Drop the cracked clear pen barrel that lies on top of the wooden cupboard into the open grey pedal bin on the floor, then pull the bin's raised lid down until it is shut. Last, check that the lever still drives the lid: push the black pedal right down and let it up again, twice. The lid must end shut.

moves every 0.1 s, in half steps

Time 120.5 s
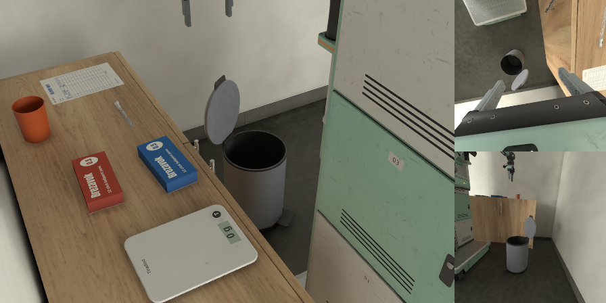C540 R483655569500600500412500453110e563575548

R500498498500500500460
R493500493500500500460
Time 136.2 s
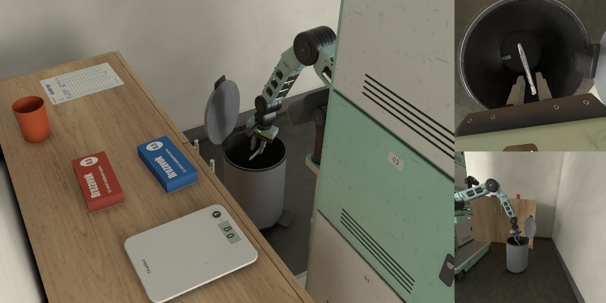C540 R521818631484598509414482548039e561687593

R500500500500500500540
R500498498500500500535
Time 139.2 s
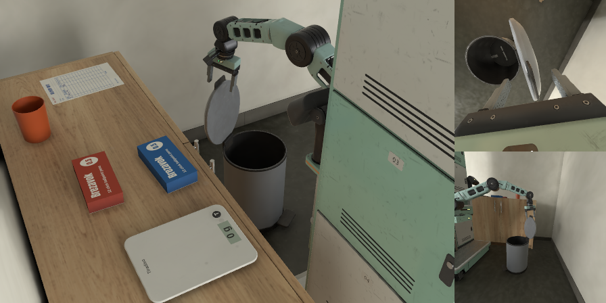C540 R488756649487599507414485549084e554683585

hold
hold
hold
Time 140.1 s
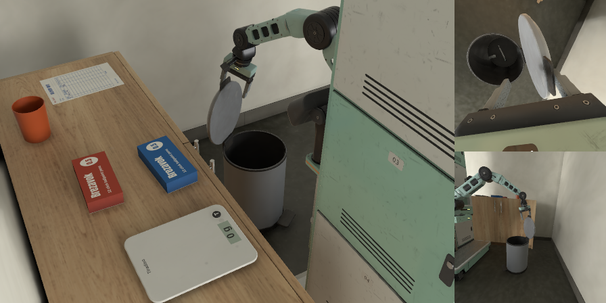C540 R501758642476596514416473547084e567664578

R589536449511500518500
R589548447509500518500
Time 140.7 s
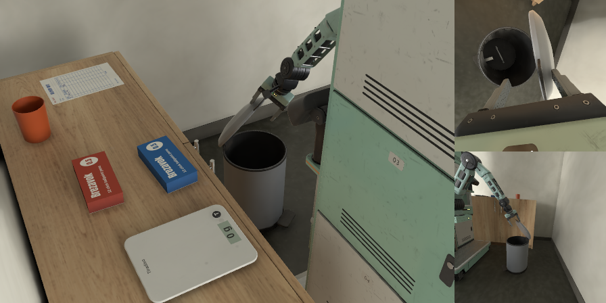C540 R525770629457587524424451542084e594654581

R561586464509500518500e590564587
R555586467511500520500
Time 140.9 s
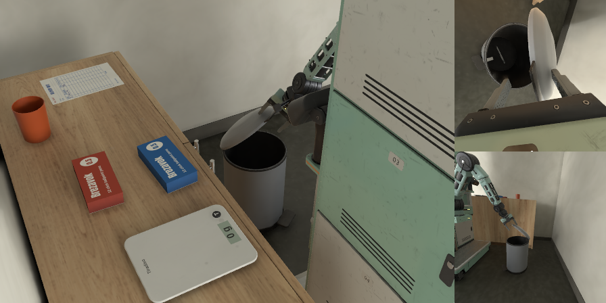C540 R532779625452583528427445540084e603661590

R543588473511500520500
R535590478511500518500
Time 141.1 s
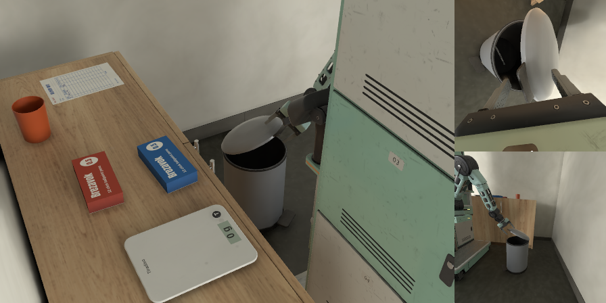C540 R538791622445577531432437538084e611671600

R523580486509500516500
R516570491508500514500
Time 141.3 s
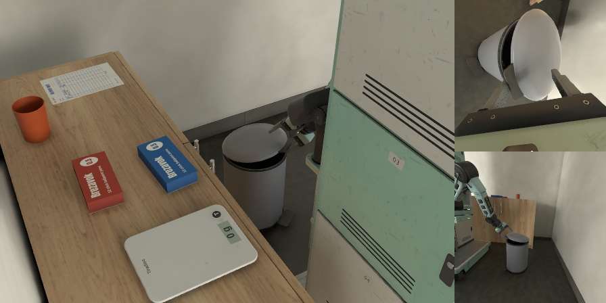C540 R541800620440573534436432536084e617683608

R509550496506500511500
R505532497
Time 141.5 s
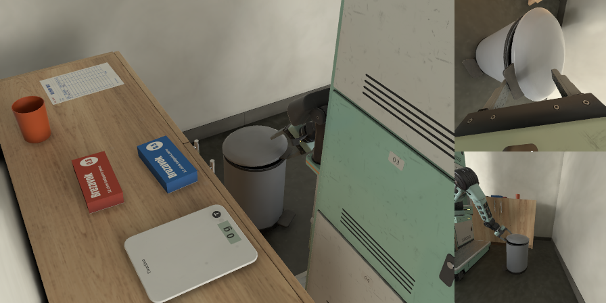C540 R542806619437569535439428534084e620692612

R502518498502500502500
R500512498502500502500
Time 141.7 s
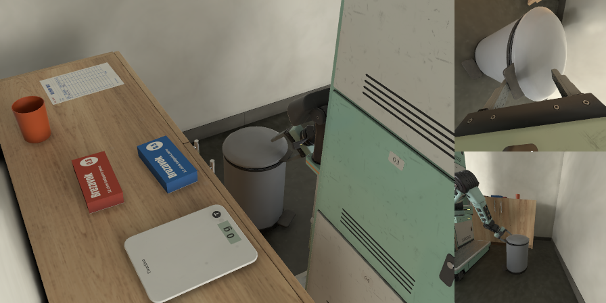C540 R542808619437569536440427533084e621695613

R500508500502500502500
R500506500
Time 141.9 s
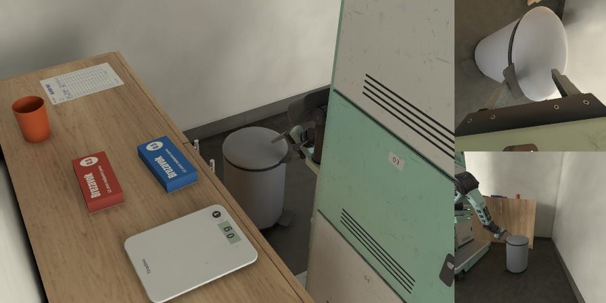C540 R542809619436568536441426533084e622697614

R500504500502500502500
R500506500
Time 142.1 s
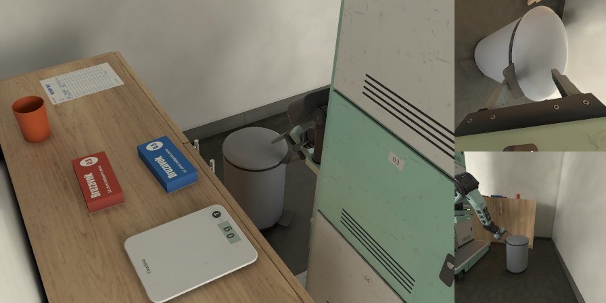C540 R542810619436567536441426533084e622698614

R500506500
R500506500
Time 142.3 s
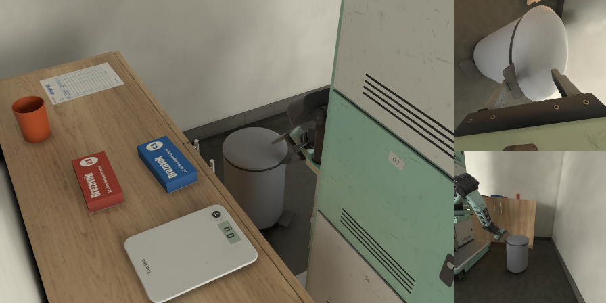C540 R542811619435567537442426533084e622699614

R500508498
R500508498
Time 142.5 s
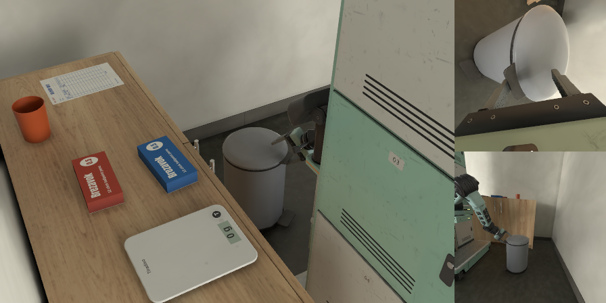C540 R542812619435567537442426533084e622700615

R514506490498500498500
R532502479497500493460
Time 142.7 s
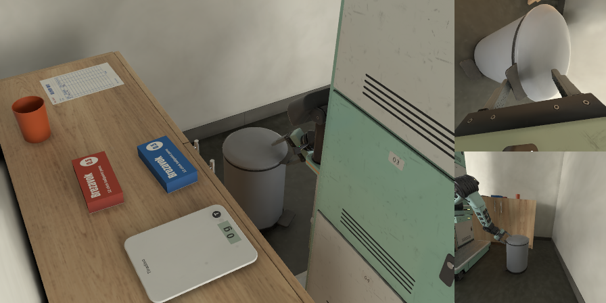C540 R542812619435567536442426533084e623701615

R550500470494500489460
R561500464492500486460
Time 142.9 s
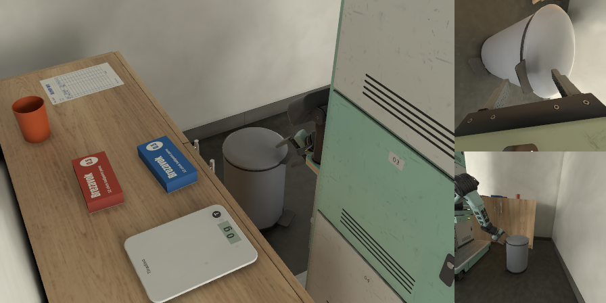C540 R548813616438570535439429534084e624698614

R552500471492500486500
R534498480494500489500
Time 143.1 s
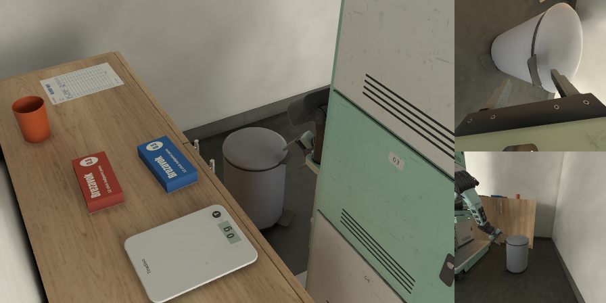C540 R554813613441574533435433536066e626695612

R514498492497500493460
R505498497498500498460
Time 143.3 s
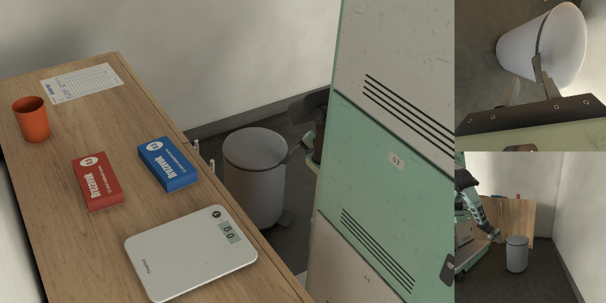C540 R556813612443576532434435537044e625693612

R500498498500500500460
R500498500500500500460
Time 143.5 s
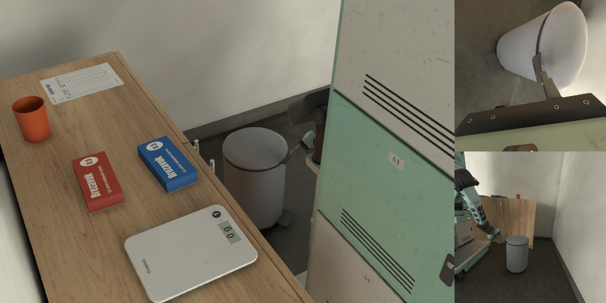C540 R556813612444576532434435537029e625693612

R498500500500500500471
hold
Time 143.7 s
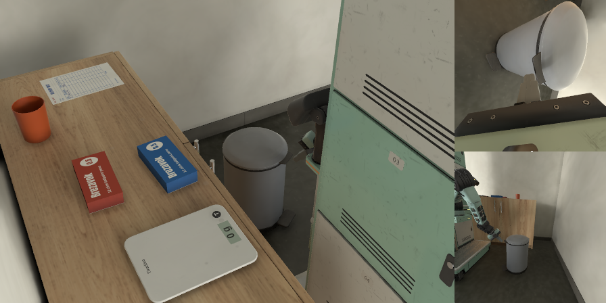C540 R556813612444576532434435537000e625693612

hold
hold
Re490494500
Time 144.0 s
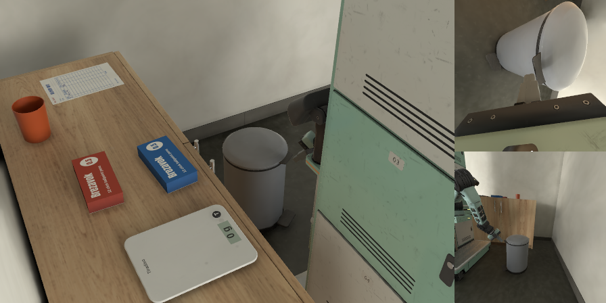C540 R555813612444576532434435537000e625693612

Re470486499
Re454478496
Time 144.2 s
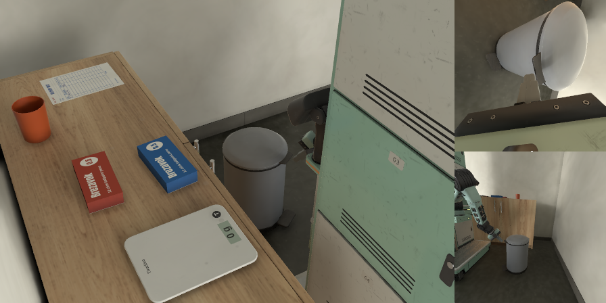C540 R555813612443576532434435537000e622692612

R500498498e448478495
R500500498e446480494
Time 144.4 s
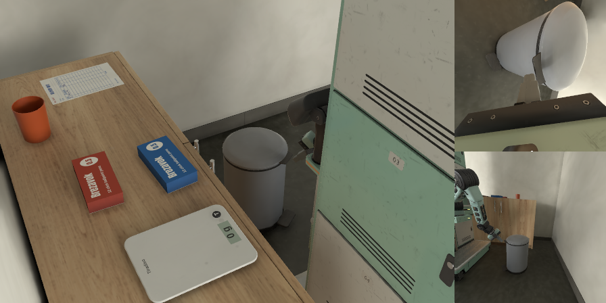C540 R555813612443576532434435537000e617690611

R500510500e461500501
R500526500e480524511
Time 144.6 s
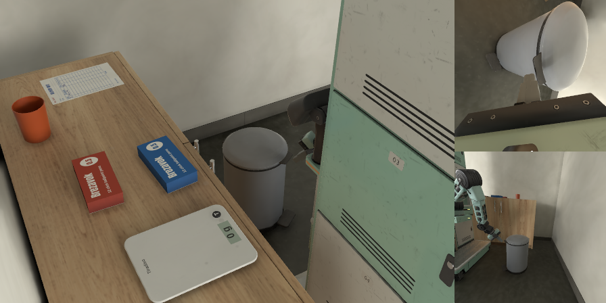C540 R555814612443576532434435537000e613689611

R500554500e491558525
R500580498e492586533
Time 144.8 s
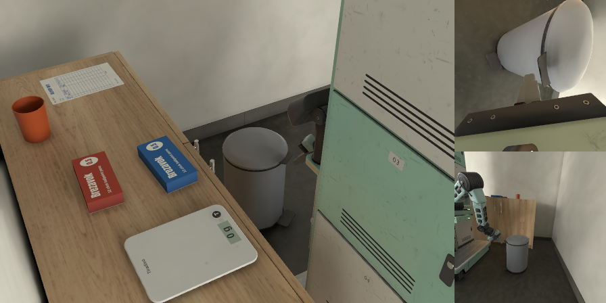C540 R556817612443576532434435537000e612694613

R500596498e492604533
R500600500e493608527
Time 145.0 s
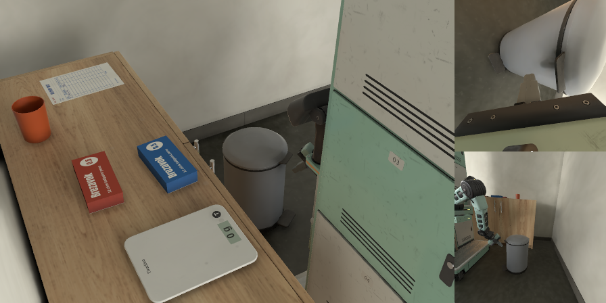C540 R556829612443576531434435537000e611705617

R498600500e494610519
R500602500
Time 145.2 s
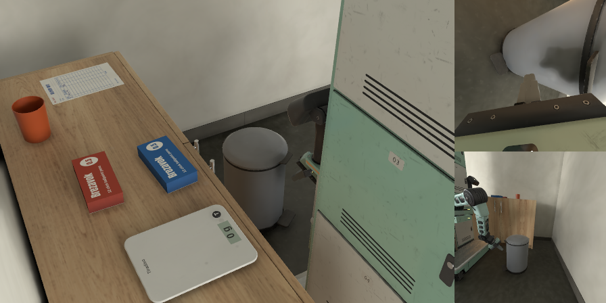C540 R555839612443576532434435537000e610716619

R500602500
R498602502
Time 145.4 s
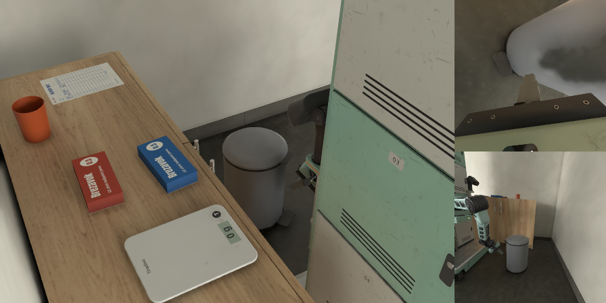C540 R555850612443576532434435537000e610728620

R496600501
R493600503
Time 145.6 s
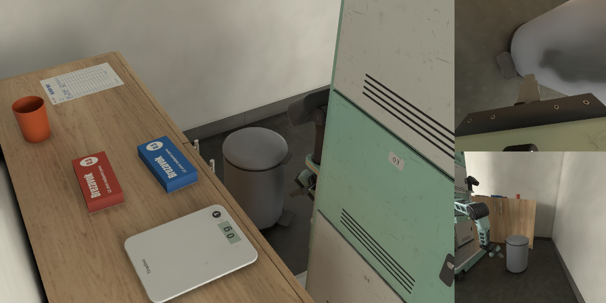C540 R555861612443576532434435537000e610738620

R489600506
R484600509
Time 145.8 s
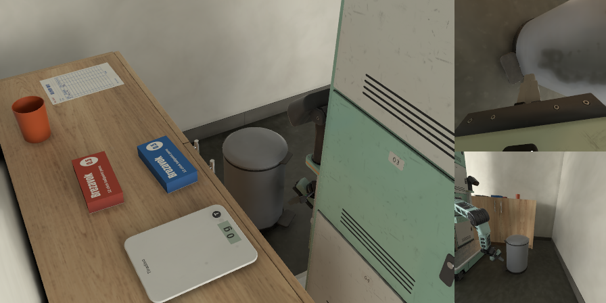C540 R554872613443576531434435537000e609748618

R484586507
R489574504
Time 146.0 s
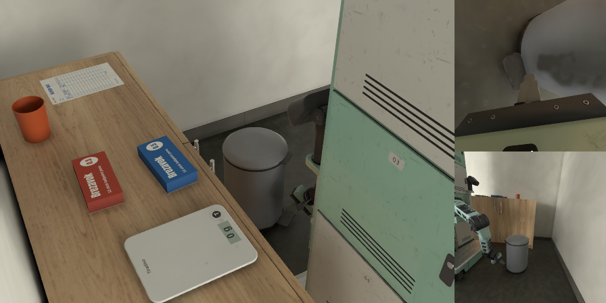C540 R552882614443576532434435537000e608757616

R495550503
R498532502e490528488
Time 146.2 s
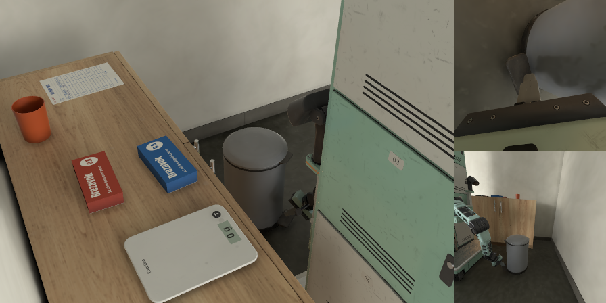C540 R551888614443576531434435537000e608763614

R500520502
R500516500
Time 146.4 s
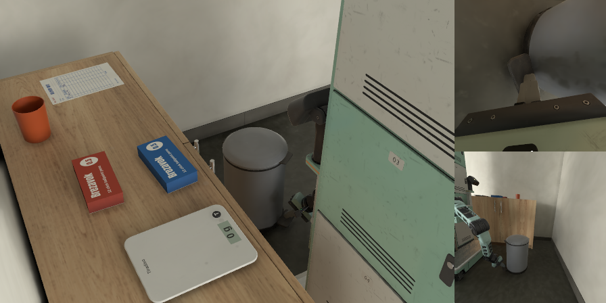C540 R551890614443576532434435537000e606765613

R500516500
R500522500500500498500
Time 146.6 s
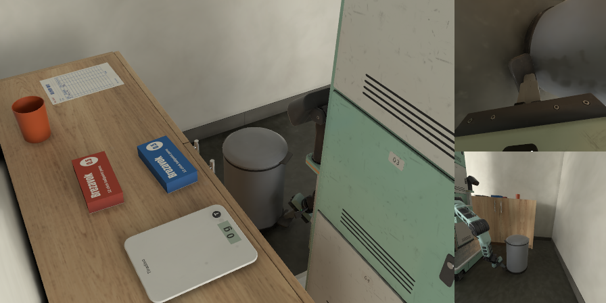C540 R551891614443576532434435537000e607766613

R500528500
R500532500
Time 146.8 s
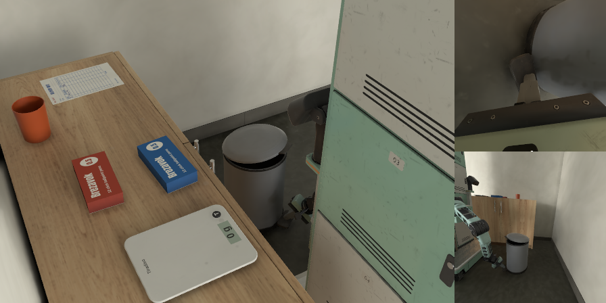C540 R551892614443576532434435537000e607767612

R500534500
R500532500
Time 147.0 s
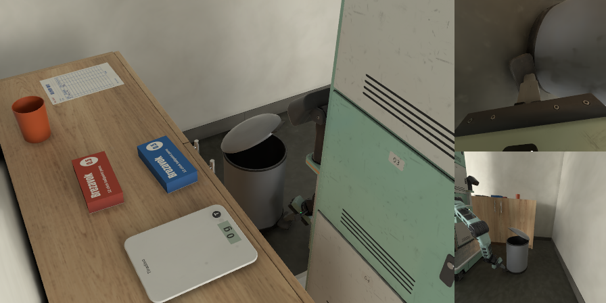C540 R551895614443576532434435537000e607770611

R500528500
R500524500
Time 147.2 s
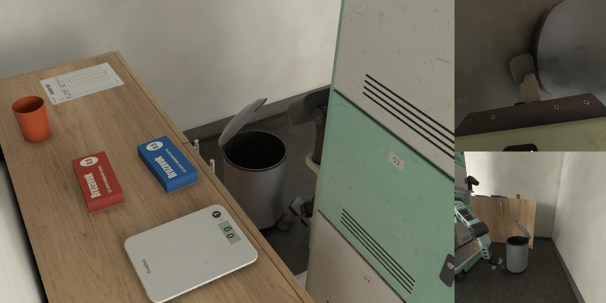C540 R551897614443576532434435537000e607772610

hold
R502510500
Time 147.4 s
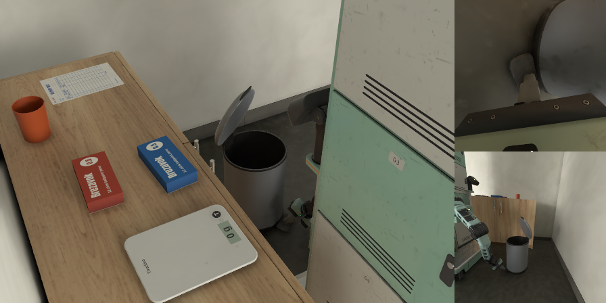C540 R551898614443576532434435537000e607772610

hold
hold
R502504500
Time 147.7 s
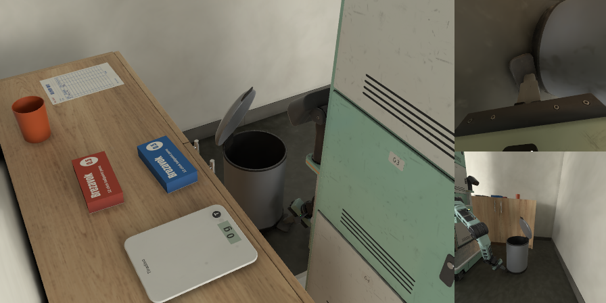C540 R551898614443576532434435537000e607772610

R502500500
R502494500
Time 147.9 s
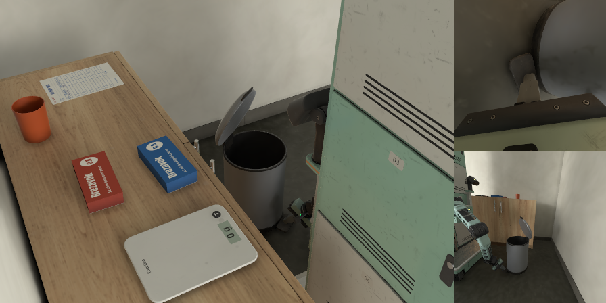C540 R551898614443576532434435537000e607772610

R502490500
R500486500
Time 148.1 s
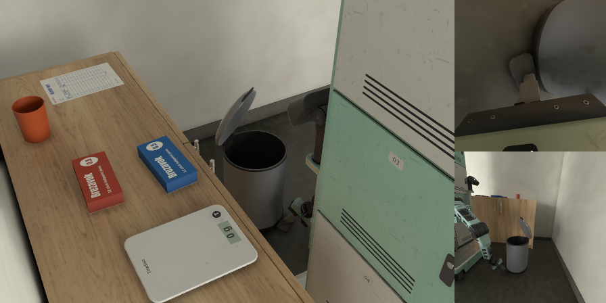C540 R551897614444576532433435537000e606771610

R500486500
R500486500
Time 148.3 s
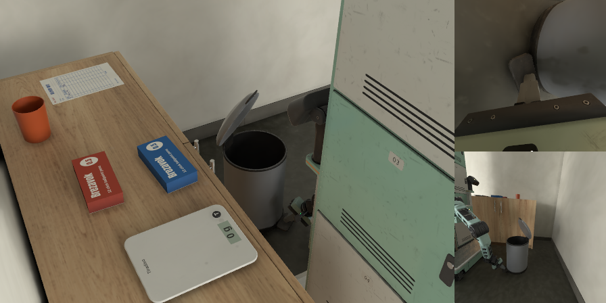C540 R551896614444576532433436537000e606770611

R500488500
R500490500
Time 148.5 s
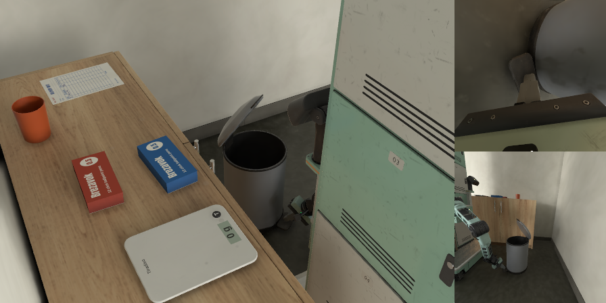C540 R551894614444577532433436537000e606769611

R500492500
R500492500
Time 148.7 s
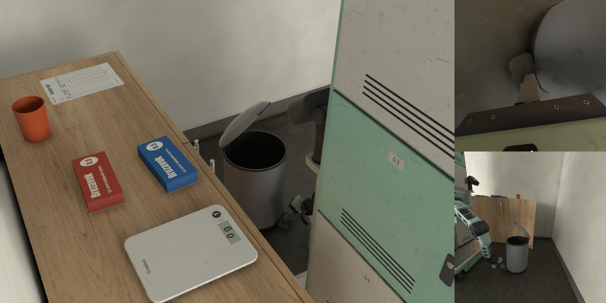C540 R551894614444577532433436537000e606768612

R500492500
R500492500
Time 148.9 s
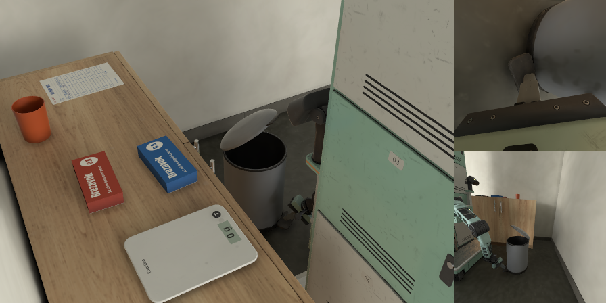C540 R551893614444577532433436537000e606767612

R500494500
R500494500
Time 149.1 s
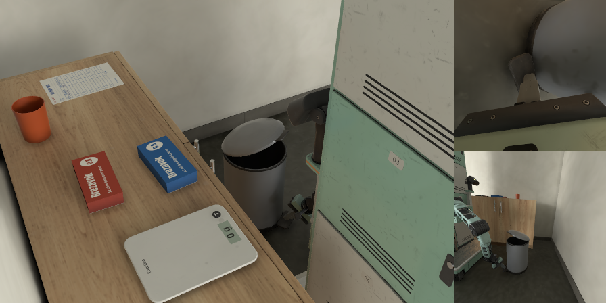C540 R551892614444576532433436537000e606767612

R500494500
R500496500
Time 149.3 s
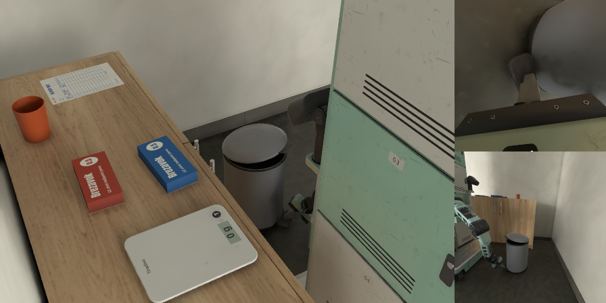C540 R551891614444576532433435537000e606766612

R500498500
R500498500
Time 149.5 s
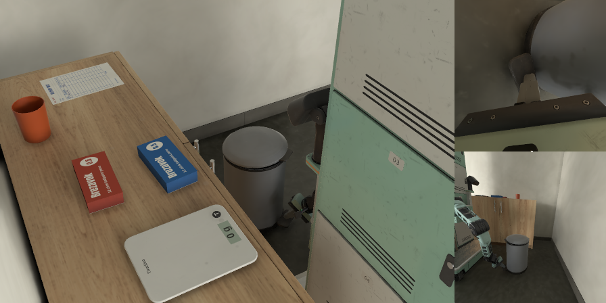C540 R551891614444576532433435537000e607766613

R500498500
R500496500
